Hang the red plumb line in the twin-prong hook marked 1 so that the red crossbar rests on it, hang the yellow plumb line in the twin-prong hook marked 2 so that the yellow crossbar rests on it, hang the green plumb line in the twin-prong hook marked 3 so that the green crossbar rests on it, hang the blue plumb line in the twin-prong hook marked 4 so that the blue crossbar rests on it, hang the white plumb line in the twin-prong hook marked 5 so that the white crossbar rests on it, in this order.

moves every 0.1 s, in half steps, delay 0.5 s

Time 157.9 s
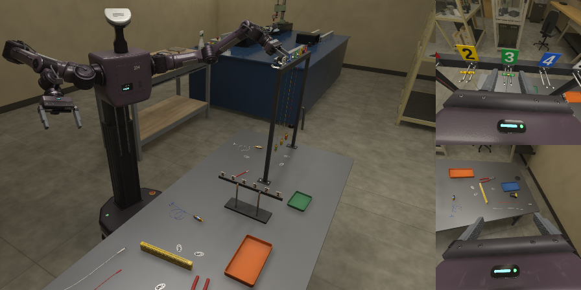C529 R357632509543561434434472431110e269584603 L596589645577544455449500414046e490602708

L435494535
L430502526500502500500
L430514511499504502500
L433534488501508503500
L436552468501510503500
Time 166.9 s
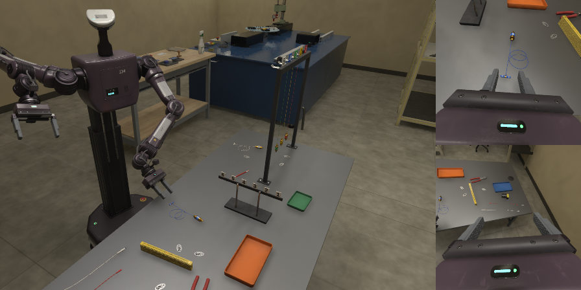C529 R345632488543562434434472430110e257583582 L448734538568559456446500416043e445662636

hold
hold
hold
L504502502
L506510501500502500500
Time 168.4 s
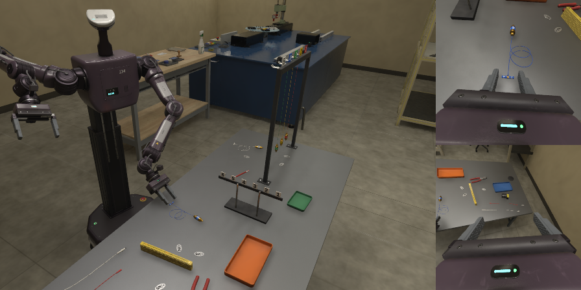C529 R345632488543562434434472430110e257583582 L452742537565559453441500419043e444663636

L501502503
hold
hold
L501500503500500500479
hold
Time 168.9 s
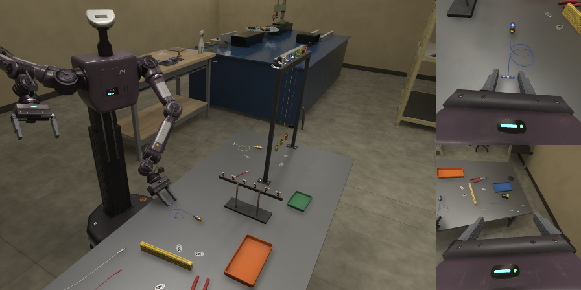C529 R345632488543562434434472430110e257583582 L453744536565559453441500419043e443663635

hold
hold
hold
hold
hold
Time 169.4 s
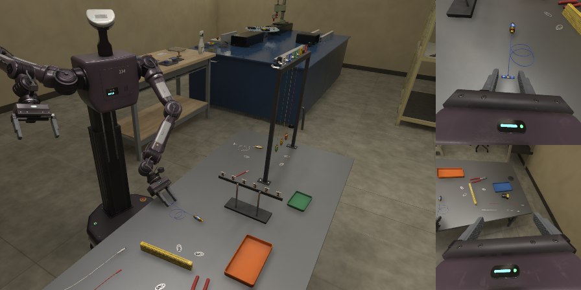C529 R345632488543561434434472430110e257583582 L453744536565559452441500419043e443663635

L501500503500500500490
hold
hold
hold
hold
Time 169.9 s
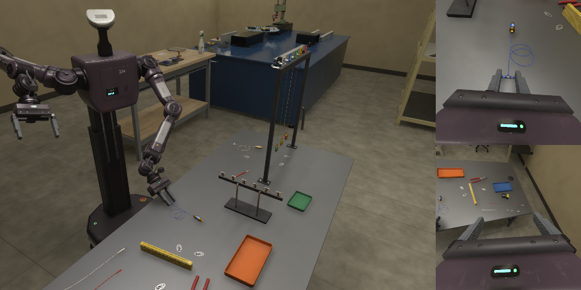C529 R345632488543561434434472430110e257583582 L453744536565559452441500419029e443663635

hold
hold
hold
hold
hold
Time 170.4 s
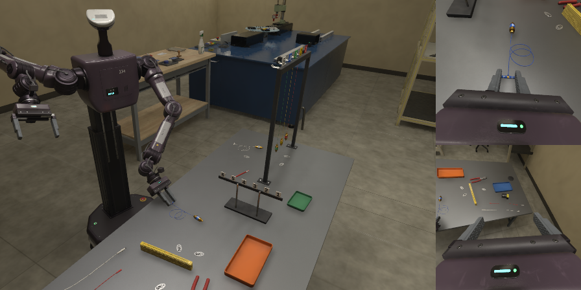C529 R345632488543561434434472430110e257583582 L453744536565559452441500419029e443663635

hold
hold
L498496504
L498488505
L493468510
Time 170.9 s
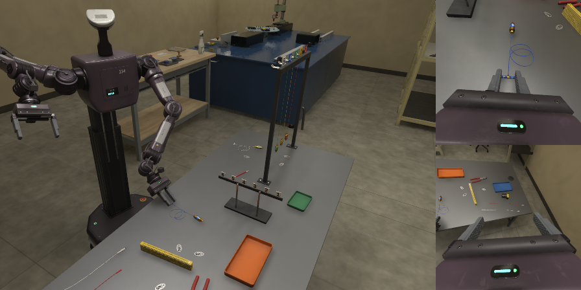C529 R345632488543561434434472430110e257583582 L453744536565559452441500419029e443663635

L491450511
L497432507
L505420498498498499500
L520410485497498497500
L529406478497498497500
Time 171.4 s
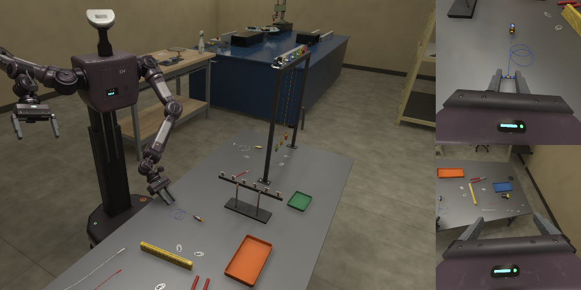C529 R345632488543562434434472430110e257583582 L452741537565559452441500419029e445663636

L535404474497498497500
L534410478
L521442487
hold
L499498502
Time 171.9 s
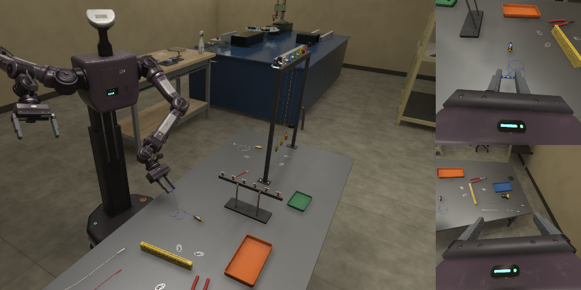C529 R345632488543561434434472430110e257583582 L454722535566558452441500419029e452658639

hold
L501500503498500499500
hold
L501498503
L509472495500498500500
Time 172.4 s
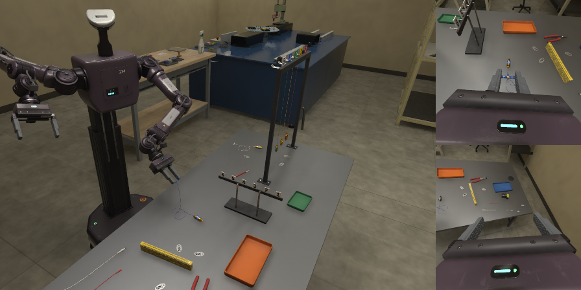C529 R345632488543562434434472430110e257583582 L460707531567557452442500419029e455655640

L522432484499498497500
L533408475497498497500
L537402475497498497500
L535404474497498497500
L535402474497498497500e497486483
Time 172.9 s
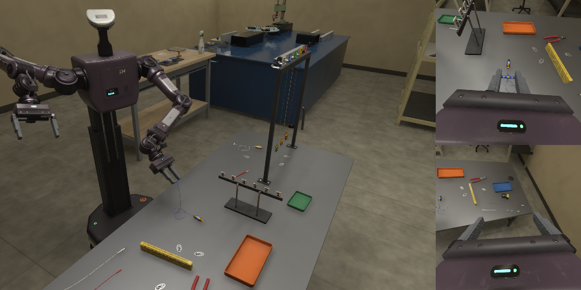C529 R345632488543562434434472430110e257583582 L460705531568556452442500418029e455654640

L535402474497498497500
L535402476497498497500
L536402477497498497500
L535402476497498497500
L535402474497498497500
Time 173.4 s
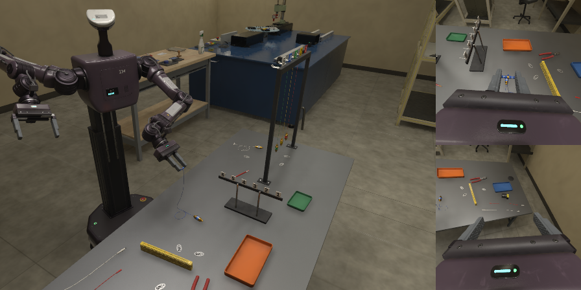C529 R345632488543562434434472430110e257583582 L470679523570553452444500417029e456650636

L535402474497500497500
L535402476497500497500
L534402478497498497500
L531404479497498497500
L529404480497498497500
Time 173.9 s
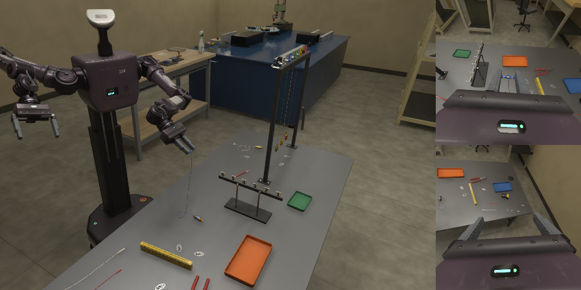C529 R345632488543562434434472431110e257583582 L480653515572550453445500416029e455642629

L520410489497498497500
L508420501
L500432509499500497500
L499444513
L500454511
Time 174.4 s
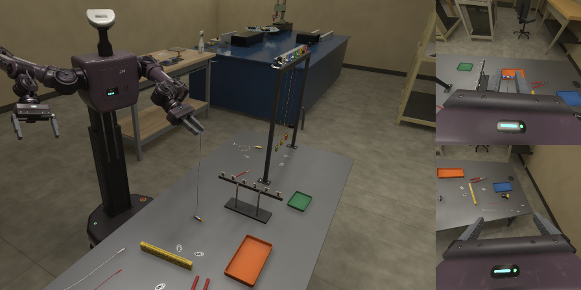C529 R345632488543562434434472431110e257583582 L489627508575547453447500415029e452627620

L502460510
L507466518
L510472531
L511478544
L511484555
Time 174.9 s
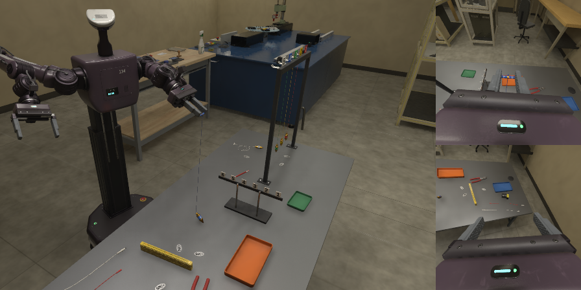C529 R345632488543561434434472431110e257583582 L490611508575545453447500415029e450620617

L508486560
L503488563
L501488568
L504490576
L510488587500498500500
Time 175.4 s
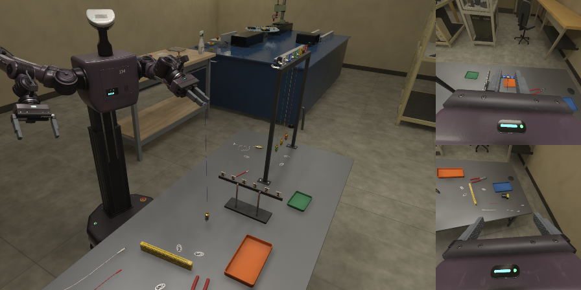C529 R345632488543562434434472430110e257583582 L493603517575545452447500415029e454621621

L513488595
L512488602e493558521
L511490608e488558517
L513490609e483550510
L515488605500498500500e480540506
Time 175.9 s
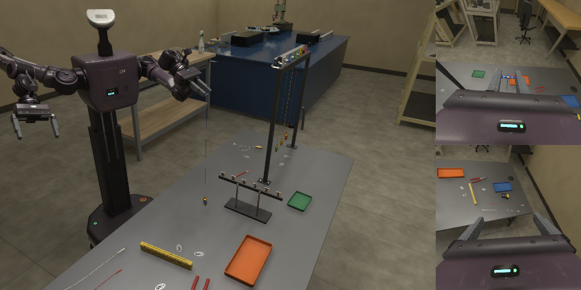C529 R345632488543562434434472430110e257583582 L494600536576545452447500415029e457633627

L523488597e483530503
L533490589
L544490574
L556488562500498500500
L566488553
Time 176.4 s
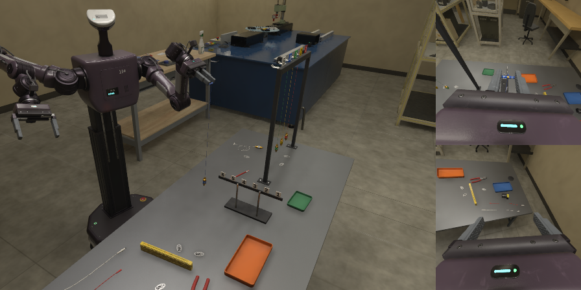C529 R345632488543562434434472430110e257583582 L498597564576545453447499415029e452649631

L575488548
L579488548
L580490551
L581488555
L583488560
